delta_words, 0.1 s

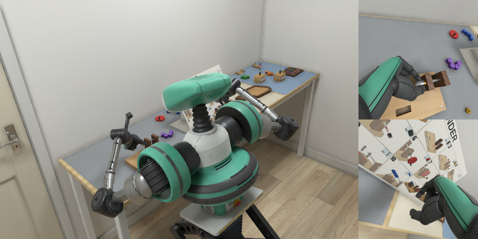R 207 838 1596, 26 93 27, -57 -8 82, 18, tips 15 23 124, 15 71 125, 6 43 74, -10 40 66, -22 39 59. L -239 893 1340, 71 63 31, 63 -37 -68, 3, tips 15 -33 125, 16 -59 125, 7 -45 63, -10 -43 56, -22 -42 51. Base. Camera 1773, -3 50 87, 100 6 0

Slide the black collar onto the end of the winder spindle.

R right 27 down 22 away 35 tipaway 4 cw 2 tipright 9 open 1t500499500i500500500m500500500r500500499l501500499 L right 0 close 3t502485495i503515495m500500500r500501501l500500500 B500500500
